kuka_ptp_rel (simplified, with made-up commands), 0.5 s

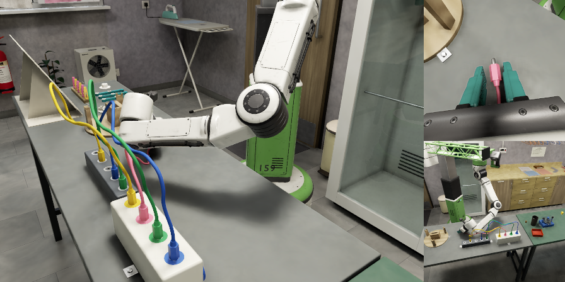R joints 15 43 99 83 -90 -68 -95, 289 -413 838, -71 -2 -70, -3 100 0, 30. Torso joints 515. Base. Camera 1255 -166 1300, -90 -6 -43, -6 100 0

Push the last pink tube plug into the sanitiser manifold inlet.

PTP_REL {A1 0.11, A2 0.31, A3 0.00, A4 0.48, A5 0.39, A6 0.03, A7 -0.37}
GRIP(0.4)
